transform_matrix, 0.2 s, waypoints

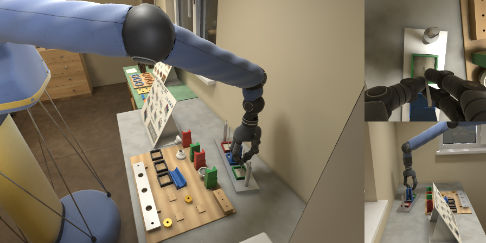R 909 -483 845, -6 -3 -100, -97 23 5, 0, tips 0 -9 176, 15 8 178, -15 6 177. Base. Camera 462 -1011 1471, 27 79 -54, 94 -34 -4
matrix: -0.223 -0.973 -0.061 0.909 -0.974 0.226 -0.033 -0.483 0.046 0.052 -0.998 0.845; gripper: 0.000; thumb: 0.000 -0.009 0.176; index: 0.015 0.008 0.178; middle: -0.015 0.006 0.177
base: 0.000 0.000 0.000

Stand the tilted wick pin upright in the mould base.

matrix: -0.224 -0.973 -0.060 0.910 -0.974 0.226 -0.033 -0.483 0.045 0.051 -0.998 0.840; thumb: 0.000 -0.007 0.174; index: 0.015 0.004 0.176; middle: -0.015 0.005 0.177
